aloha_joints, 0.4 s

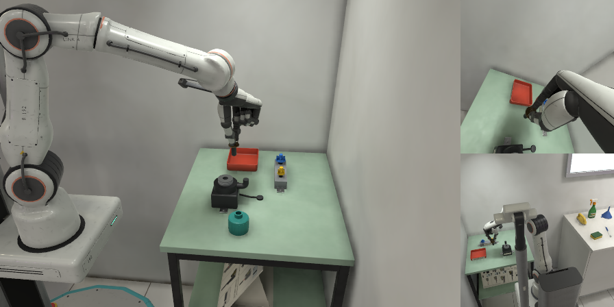R joints -20 6 105 26 56 -85, 540 302 991, 1 5 -100, 38 92 5, 0, tips 21 49 176, 23 76 178, 9 65 89, -14 61 79, -32 59 72. Torso joints 417. Camera 637 -698 1465, -10 88 -47, 99 11 -1
[-0.340, 0.100, 1.837, 0.446, 0.973, -1.484, 0.00, 0.021, 0.049, 0.176, 0.023, 0.076, 0.178, 0.009, 0.065, 0.089, -0.014, 0.061, 0.079, -0.032, 0.059, 0.072, 0.417]

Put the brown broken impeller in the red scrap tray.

[-0.473, 0.292, 1.675, 0.490, 0.928, -1.488, 0.00, 0.025, 0.079, 0.165, 0.029, 0.045, 0.163, 0.009, 0.064, 0.089, -0.015, 0.061, 0.079, -0.031, 0.059, 0.072, 0.417]
